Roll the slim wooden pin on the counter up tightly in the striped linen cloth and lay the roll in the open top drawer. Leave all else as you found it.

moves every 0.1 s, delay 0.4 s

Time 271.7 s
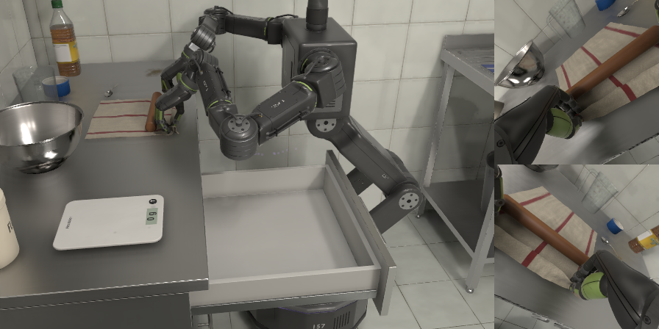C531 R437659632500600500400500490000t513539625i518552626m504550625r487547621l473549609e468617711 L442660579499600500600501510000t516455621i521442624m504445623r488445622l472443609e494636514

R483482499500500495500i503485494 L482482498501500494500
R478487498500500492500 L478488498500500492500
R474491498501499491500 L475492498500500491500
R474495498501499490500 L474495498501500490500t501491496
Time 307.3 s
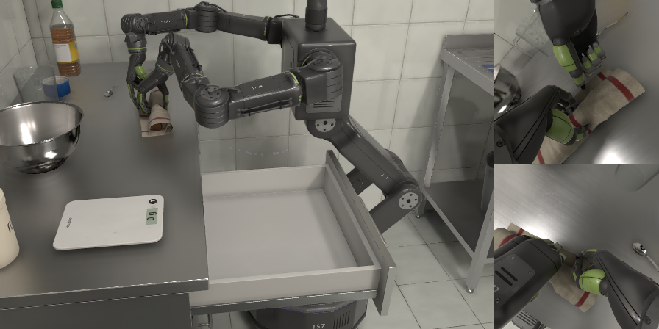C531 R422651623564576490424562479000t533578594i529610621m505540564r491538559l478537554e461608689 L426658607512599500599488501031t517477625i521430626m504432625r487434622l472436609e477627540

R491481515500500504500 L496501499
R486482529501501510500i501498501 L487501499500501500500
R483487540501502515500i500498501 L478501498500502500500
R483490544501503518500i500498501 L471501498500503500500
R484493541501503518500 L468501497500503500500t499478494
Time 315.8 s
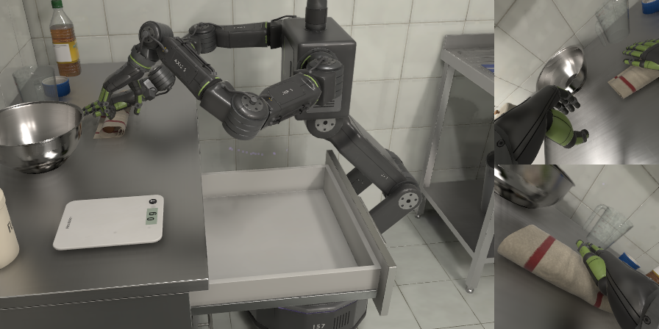C531 R392669597468594491406467494029t556604574i527644597m504653602r482645597l460623585e460622675 L419630543500600501599500510046t515484624i521423626m504423625r487422622l472420609e499618507

R524504504t499500501
R526504505
R526505505
R526505505t499499503
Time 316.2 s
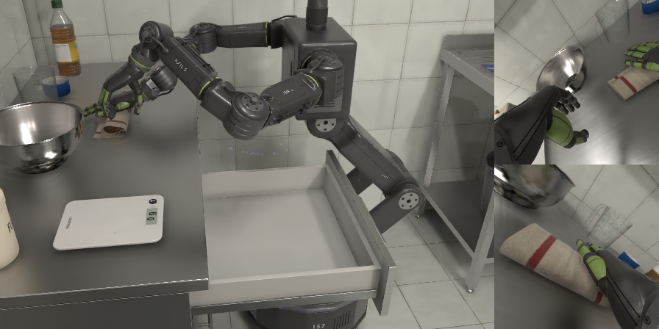C531 R395670598468594490406467494029t556604574i527644597m504653602r482645597l460623585e460622676 L419630543500600501599500510046t515484624i521423626m504423625r487422622l472420609e499618507

R526504505
R526504505t499498504
R527505505
R527505505t497498504
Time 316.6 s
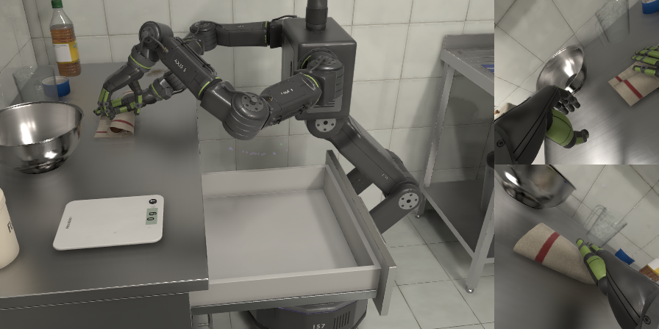C531 R405669598467594490406466494029t557605572i527644597m504653602r482645597l460623585e460621680 L419630543500600501599500510046t515484624i521423626m504423625r487422622l472420609e499618507

R527504505t495499505
R526504504t494499505l499498502
R526504504l499498503
R525504504t499501500l498497503
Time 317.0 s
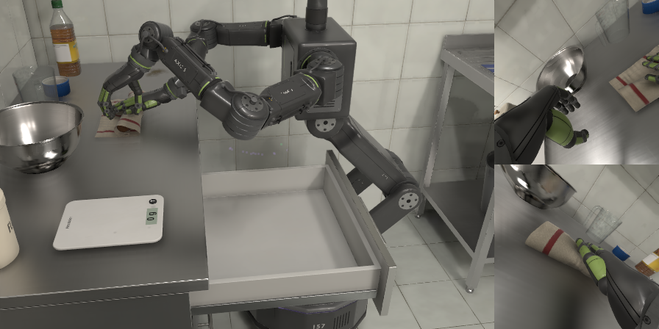C531 R416669600466594490406466494029t558604572i527644597m504653602r482645597l461624584e460621682 L419630543500600501599500510046t515484624i521423626m504423625r487422622l472420609e499618507

R521505503t502501498i499498502l499495507
R515505503t502501497i499497503r500499502l499495506
Rr501498503
R503506502i499497504r501496504l499492509
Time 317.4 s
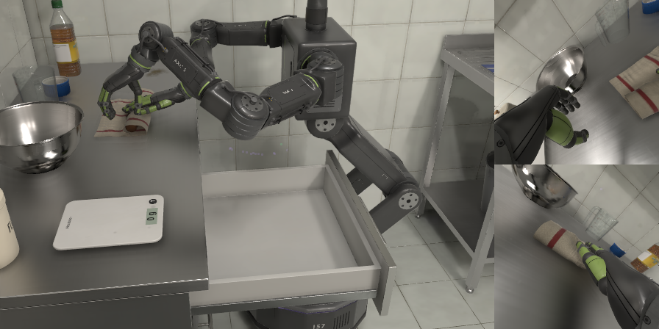C531 R428669601466594491407465493031t553603577i527645595m504653602r482646596l461627580e460621683 L419630543500600501599500510046t515484624i521423626m504423625r487422622l472420609e499618507

Rt501500500i499497503r500496505l499491509
Rr500496504l499491509
Rl498493507
Rl499491509
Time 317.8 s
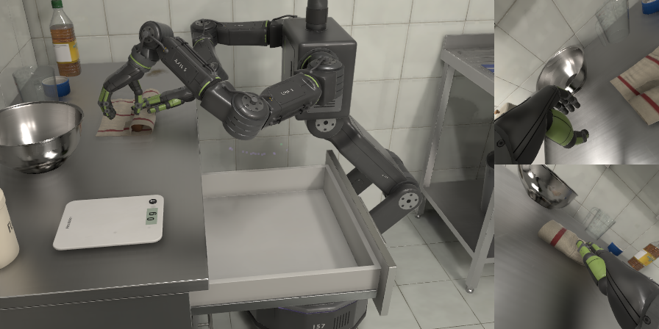C531 R433668602465593492407464493029t555604574i527644596m504653602r482647595l460626582e460620682 L419630543500600501599500510046t515484624i521423626m504423625r487422622l472420609e499618507

Rt501500500i500499501r500499501l498494506
Ri500500501l499490508
R502507502r500501500l498493505
R502498503497501491500i501500501l499492506
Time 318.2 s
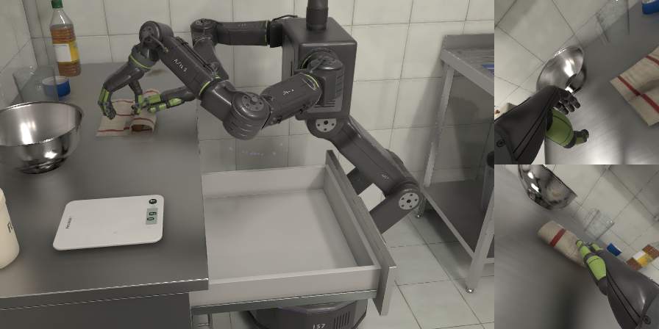C531 R433668602464593493407463493029t556604575i526642598m504653602r482644599l460624584e460620682 L419630543500600501599500510046t515484624i521423626m504423625r487422622l472420609e499618507

R503486504498501485500t499500500l498494505
R502483505499501482500i501499500r500500499l499494505
R502484504500500482500i500501498r500502497l499495505
R501484504500500482500i500501498r500502498l500497504
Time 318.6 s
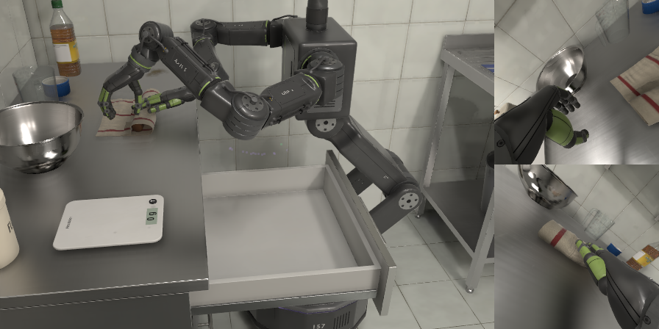C531 R433668602464593493407464493030t557604574i526643597m504653602r482645598l460624583e460620682 L419630543500600501599500510046t515484624i521423626m504423625r487422622l472420609e499618507

R500485504501500482500l501498502
R499486503502500483500l501500501
R498487502502500483500r500501498l501504497
R497487503502499483500r500500499
